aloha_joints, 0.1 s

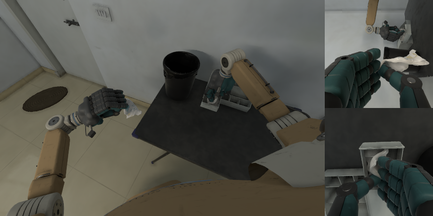R joints 14 41 88 33 -94 -41, 496 -510 868, 13 -13 -98, 74 68 1, 0, tips 0 -9 179, 43 8 184, 14 8 184, -14 8 184, -43 8 184. L joints 21 8 65 106 -85 -95, 524 9 991, 6 -99 12, -2 -12 -99, 0, tips 0 11 179, 43 -7 184, 14 -7 184, -14 -6 183, -43 -6 183. Torso joints 599. Camera 88 -28 1488, 55 -20 -81, -35 -94 0
[0.361, 0.143, 1.133, 1.852, -1.476, -1.653, 0.00, 0.000, 0.011, 0.179, 0.043, -0.007, 0.184, 0.014, -0.007, 0.184, -0.014, -0.006, 0.183, -0.043, -0.006, 0.183, 0.236, 0.717, 1.542, 0.582, -1.639, -0.709, 0.00, 0.000, -0.009, 0.179, 0.043, 0.008, 0.184, 0.014, 0.008, 0.184, -0.014, 0.008, 0.184, -0.043, 0.008, 0.184, 0.599]

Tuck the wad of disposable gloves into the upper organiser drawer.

[0.361, 0.143, 1.133, 1.852, -1.476, -1.653, 0.00, 0.000, -0.014, 0.166, 0.043, 0.005, 0.178, 0.014, 0.005, 0.178, -0.014, 0.005, 0.178, -0.043, 0.005, 0.178, 0.236, 0.723, 1.538, 0.615, -1.645, -0.726, 0.00, 0.000, 0.015, 0.165, 0.043, -0.005, 0.178, 0.014, -0.005, 0.178, -0.014, -0.005, 0.178, -0.043, -0.005, 0.178, 0.599]
